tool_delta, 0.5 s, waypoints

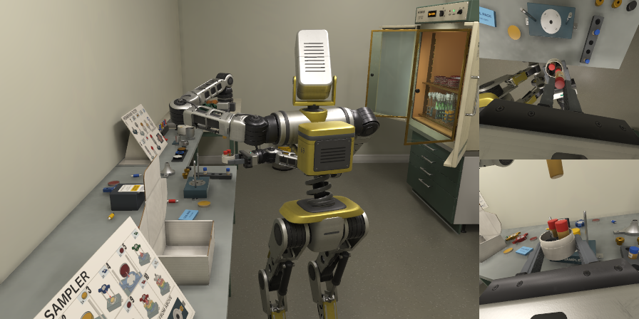R -57 549 1732, -94 0 -35, -35 0 94, 57. L -67 405 1748, 0 100 0, 16 0 99, 17. Base. Camera 687, 0 30 95, 100 1 0

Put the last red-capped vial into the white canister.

R500500500500500500490 L471480543500500546497 B500500500
